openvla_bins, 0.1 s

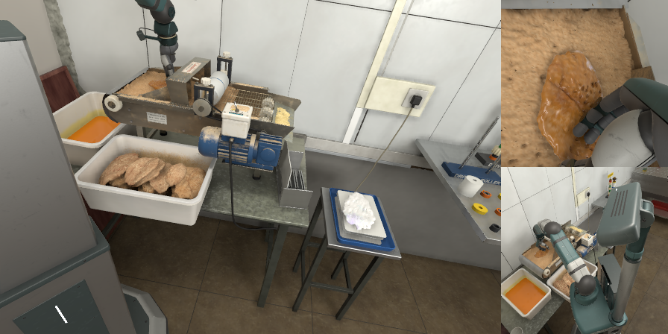R -287 -312 1009, 20 95 23, -31 -16 94, 29, tips 15 24 124, 21 67 125, 4 70 125. Base. Camera 1465, 12 -79 -60

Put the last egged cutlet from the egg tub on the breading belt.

128 123 124 128 130 129 91 128 128 128 128 129 128 128 128 128 128 128 128
